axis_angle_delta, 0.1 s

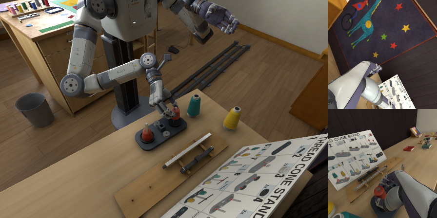R 561 -261 80, 72 21 -66, 30 -95 2, 26, tips 15 25 124, 24 66 125, 6 66 125, -10 43 56, -22 41 51. L 544 23 348, 62 -78 -2, -76 -61 22, 96, tips 15 12 123, 21 -106 124, 4 -106 125, -13 -107 122, -28 -104 102. Base. Camera 837 -660 601, -44 53 -73, 76 65 2

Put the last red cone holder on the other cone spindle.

right position: 0.0 0.0 -2.3; rotation: 0.94 0.18 0.28 0.1; gripper: 1.1; thumb: 0.1 1.9 -0.5; index: -0.1 -0.8 -0.2; middle: -0.1 -0.9 -0.3; ring: 0.0 0.0 0.0; little: 0.1 -0.1 0.1
left position: 0.0 0.0 0.0
base: 0.0 0.0 0.0
